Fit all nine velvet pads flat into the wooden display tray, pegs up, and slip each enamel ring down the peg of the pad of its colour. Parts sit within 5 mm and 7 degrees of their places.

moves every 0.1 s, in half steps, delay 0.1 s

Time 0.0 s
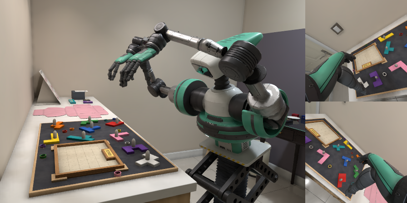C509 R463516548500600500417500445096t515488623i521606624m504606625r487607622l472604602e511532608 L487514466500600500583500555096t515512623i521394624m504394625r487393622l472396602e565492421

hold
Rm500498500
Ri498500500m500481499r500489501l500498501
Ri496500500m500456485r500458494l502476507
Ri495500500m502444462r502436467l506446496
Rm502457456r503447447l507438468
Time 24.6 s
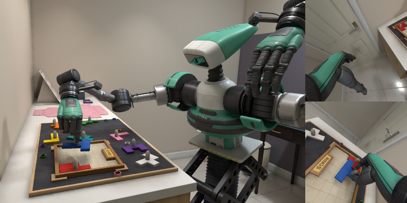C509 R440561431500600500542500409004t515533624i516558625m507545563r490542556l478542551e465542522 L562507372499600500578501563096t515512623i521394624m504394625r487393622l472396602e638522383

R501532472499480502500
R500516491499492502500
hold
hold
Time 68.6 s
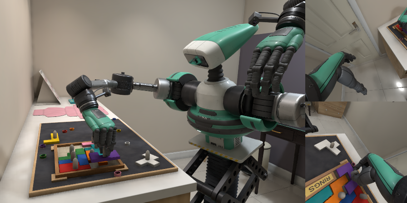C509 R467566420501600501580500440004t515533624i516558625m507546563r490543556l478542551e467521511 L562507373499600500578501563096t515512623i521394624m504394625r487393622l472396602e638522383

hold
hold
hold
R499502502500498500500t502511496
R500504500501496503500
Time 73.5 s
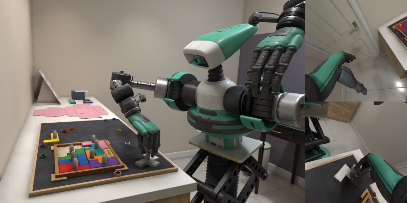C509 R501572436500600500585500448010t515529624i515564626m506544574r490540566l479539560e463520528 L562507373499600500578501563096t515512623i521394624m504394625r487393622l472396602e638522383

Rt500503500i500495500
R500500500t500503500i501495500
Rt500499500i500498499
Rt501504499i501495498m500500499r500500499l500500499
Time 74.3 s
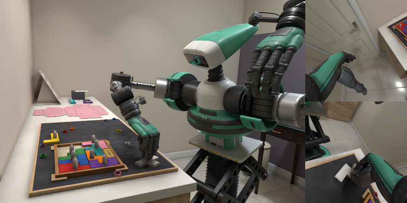C509 R500573436500600500585500448003t515533624i516558625m506544572r490540564l479539558e463521528 L562507373499600500578501563096t515512623i521394624m504394625r487393622l472396602e638522383

R477440512500538500500m500500497r500500497e504462545
R466426518500556500500t501511497m500500497r500500497l500500498e507454562
R460438521500568500500m500500497r500500497l500500498e511456568
R456466524500574500500e514470567
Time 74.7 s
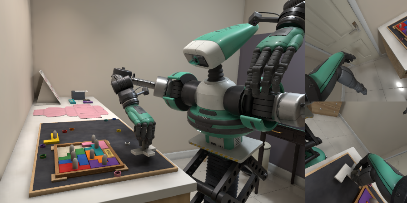C509 R496562438500600500569500428003t515533624i516558625m506544569r490540561l479540555e464514536 L562507372499600500578501563096t515512623i521394624m504394625r487393622l472396602e638521383

R455486522500578500500m500500497r500501497l500501498e515474564
R456496520500578500500e516476553
R458498516502578501500
R458496516502578501500m500501497r499501499l500501499
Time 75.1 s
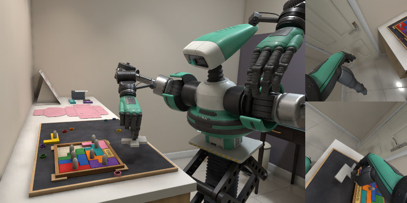C509 R487558442500600500522500402003t515533624i516558625m506544565r491541557l479540553e467509549 L562507373499600500578501563096t515512623i521394624m504394625r487393622l472396602e638522383

R459500514500578500500
R457500514500580500500e509476504
R456500511502580501500r500502499l500501499e506474487
R454498510502578501500e504474476
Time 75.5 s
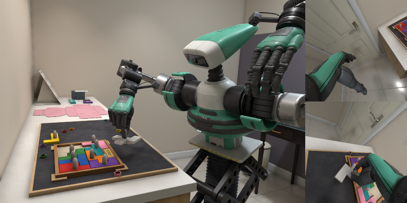C509 R478558446501600500466500406004t515533624i516558625m506545563r490541557l478541552e469504552 L562507373499600500578501563096t515512623i521394624m504394625r487393622l472396602e638522383

R452500509502578501500e503472469
R452500509502580501500e503472460
R450500508502580501500e503472453
R449500510502580501500
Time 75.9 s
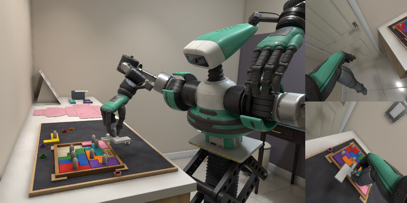C509 R468558448501600500421500438004t515533624i516558625m506545562r490543556l478542551e470499547 L562507373499600500578501563096t515512623i521394624m504394625r487393622l472396602e638521383

R448500509502578501500
R447500511502578501500
R444500512502578501500e505488441
R444500512502580501500e506490443
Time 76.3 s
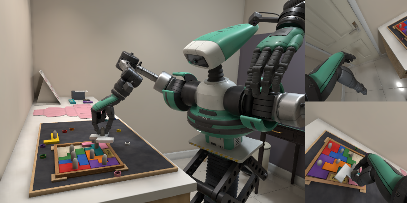C509 R457558450501600500400500490004t515533624i516558625m506545562r490543556l478542551e470496537 L562507373499600500578501563096t515512623i521394624m504394625r487393622l472396602e638522383

R444500512502578501500t502512497i501489497e505498441
R445500515500578500500e502506446
R444500517500576500500e500512450
R446500518500574500500e501516454
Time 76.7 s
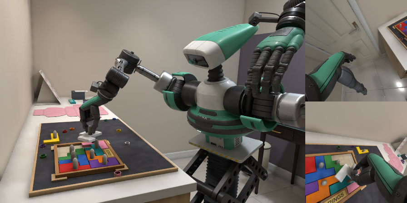C509 R445558452501600500411501545003t515533624i516559626m506545562r490543556l478542551e471495525 L562507372499600500578501563096t515512623i521394624m504394625r487393622l472396602e638522383

R456504515502560501500e503514460
R466510511502544501500
R482524507500526500500
R492540503499512502500
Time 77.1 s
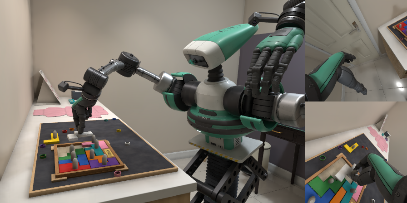C509 R435559455501600500439501579003t516534624i516559626m506545562r490543556l478542551e471498517 L562507372499600500578501563096t515512623i521394624m504394625r487393622l472396602e638522383

R498542504
R499534502
R500516500
hold
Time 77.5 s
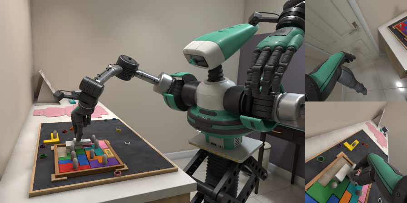C509 R434566456500600499443500582003t516534624i516559626m506545562r490543556l478542551e470502516 L562507373499600500578501563096t515512623i521394624m504394625r487393622l472396602e638522383

hold
R502500501
hold
R503500499503498503500
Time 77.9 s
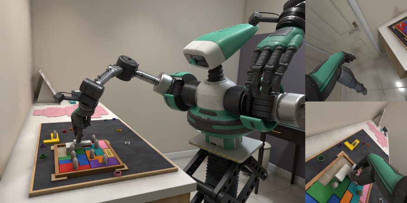C509 R434567456500600499443500582003t516534624i516559626m506545562r490543556l478542551e470503515 L562507373499600500578501563096t515512623i521394624m504394625r487393622l472396602e638522383

R503502499503496508500
R503508499
R502512501501500503500
R500516500
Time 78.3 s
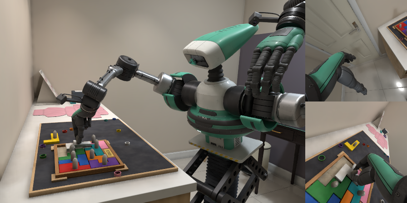C509 R435568455496600501442497581003t516534624i516559626m506545562r490543556l478542551e470502515 L562507372499600500578501563096t515512623i521394624m504394625r487393622l472396602e638522383

R500514500
R502512501
R504508500
R504506502
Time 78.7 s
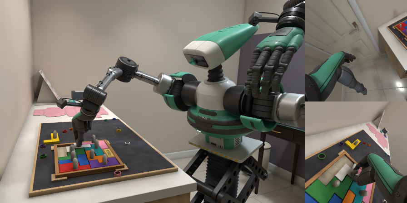C509 R435571455496600501442497581003t516534624i516559626m506545562r490543556l478542551e470504514 L562507372499600500578501563096t515512623i521394624m504394625r487393622l472396602e638522383

R502504501
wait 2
Rt500505498i501494498
R500502500t500499500i500499500
R500500500i500501500
Rt500499500i500502500
R500498500t500498500i500502500
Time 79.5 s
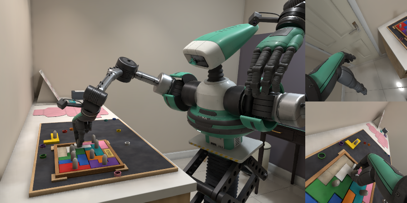C509 R435572455496600501442497581006t515532624i516560626m506545562r490543556l478542551e469504514 L562507373499600500578501563096t515512623i521394624m504394625r487393622l472396602e638522383

R500494500t500497500i499503500
R500482500t500494500i499507499m500499504r500499504l501498502
R500470500t500496500i500505499m500500505l500499503
R500456500t500498500m500499508r500498507l501498506e509476504
R499452502m500500504l500500504
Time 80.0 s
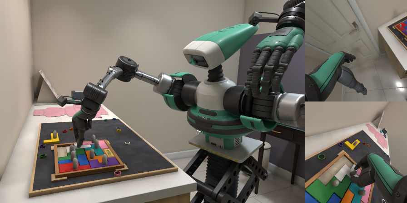C509 R435569455496600501442497581013t515527624i515566625m506545565r490542559l478541553e470503515 L562507373499600500578501563096t515512623i521394624m504394625r487393622l472396602e638522383

R491464509500502500500r500500503l500499502
R478484519500506500500m500500502r500500502l500500502
R459496534500510500500r500500502
R439500547499514497500r500499503
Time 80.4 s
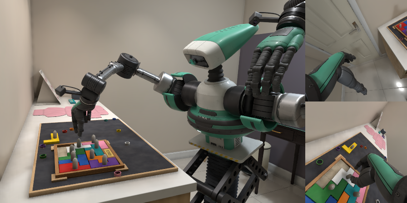C509 R433561457496600501443497582014t515527624i516567625m507544570r490541563l478540557e471500516 L562507373499600500578501563096t515512623i521394624m504394625r487393622l472396602e638522383

R426500559499518497500m500500502l500500501
R420500567499522497500m500500502l500500501e491512520
R417500568499522497500e493512515
R420500567498520499500m500500502e490516507
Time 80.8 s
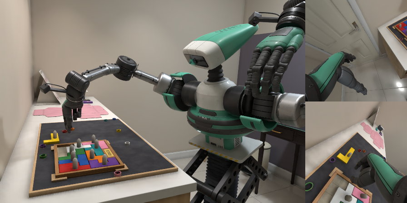C509 R419562468498600501454499589013t515527624i516567625m507544572r490540566l478540558e468503521 L562507373499600500578501563096t515512623i521394624m504394625r487393622l472396602e638522383

R428506558498518499500l501499501e492520503
R442510546500514500500e494520495
R463510529500510500500
R481514518
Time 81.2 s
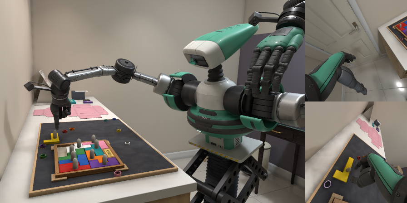C509 R404562480500600499466501594013t515527624i516567625m507544574r490540566l479539560e467506522 L562507373499600500578501563096t515512623i521394624m504394625r487393622l472396602e638521383

R490506507499502502500
hold
hold
R503500499
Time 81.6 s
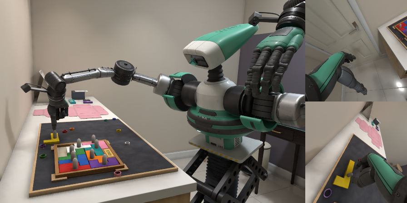C509 R401564483500600499468501595013t515527624i516567625m507544574r490540566l479539560e467508521 L562507373499600500578501563096t515512623i521394624m504394625r487393622l472396602e638522383

hold
R500502500
R500508500
R500518500
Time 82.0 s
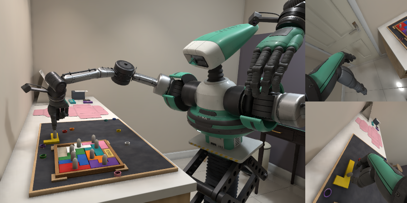C509 R401565482500600499468501595013t515527624i516567625m507544574r490540566l479539560e467508521 L562507373499600500578501563096t515512623i521394624m504394625r487393622l472396602e638522383

R502530501
R502536501t500503500i500498500
R500530500t500505500i500496500
R500520500t500505500
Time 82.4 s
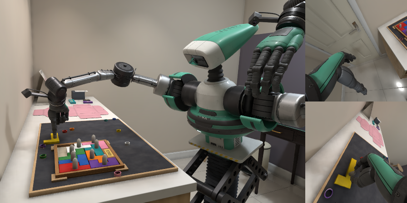C509 R401570483500600499468500595013t515527624i516567625m507544574r490540566l479539560e466510522 L562507373499600500578501563096t515512623i521394624m504394625r487393622l472396602e638522383

R500510500t500505500i500496500
Rt500504500i500496500
Rt499504500i500496500
hold
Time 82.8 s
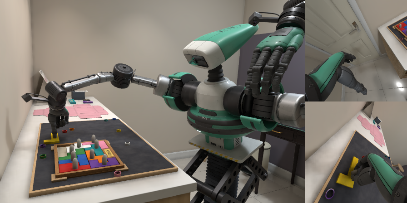C509 R401573482500600499468501595005t515533625i516562625m507544574r490540566l479539560e466512521 L562507373499600500578501563096t515512623i521394624m504394625r487393622l472396602e638522383

Rt500504499i500496499r500500499
Rt501508497i501492497m500500497r500500497l500500498
R501496498t502511496i502489496
R504482495500492500500m500500497r500500497l501500497
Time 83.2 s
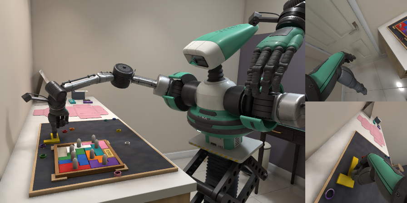C509 R401573483500600499468501595003t515534625i515561625m507544574r490540565l479539559e466512521 L562507373499600500578501563096t515512623i521394624m504394625r487393622l472396602e638522383

R508464492500480500500t501512497i502489497m500500497r500500497l501501497
R513440486500462500500m500500497r500500497e508456532 Le500500500
R518426480500444500500m500500497r500500497l500500498e511448544
R523440473500432500500t501511496m500500497r500500497l500500498e510458555
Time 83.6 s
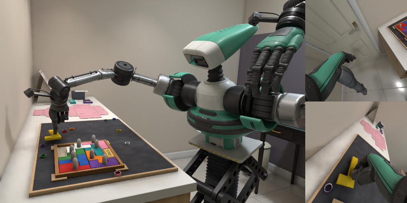C509 R402567481500600500455500589002t515535624i516560625m507544570r490540562l479540556e466507525 L562507372499600500578501563096t515512623i521394624m504394625r487393622l472396602e638522383

R526468472501426498500e503486563
R524486471501422498500m500500497r500501497l500501498e501500566
R522494475498422499500
R524500476498422499500m500500497l500501498
